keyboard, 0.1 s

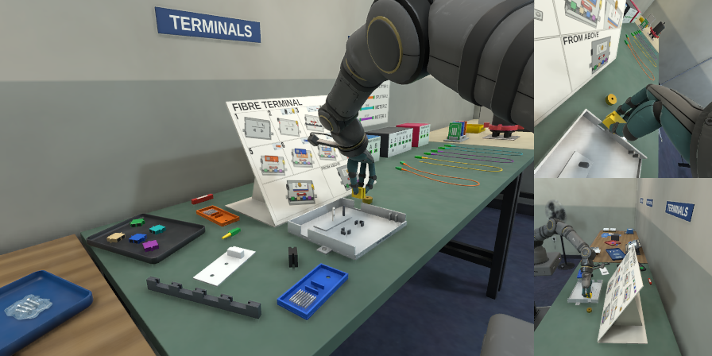R 216 232 701, 0 100 0, 78 0 62, 9, tips 12 23 104, 18 45 106, 1 44 105. Base. Camera 292, -1 27 96, 100 5 0

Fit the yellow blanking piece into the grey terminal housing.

> x9
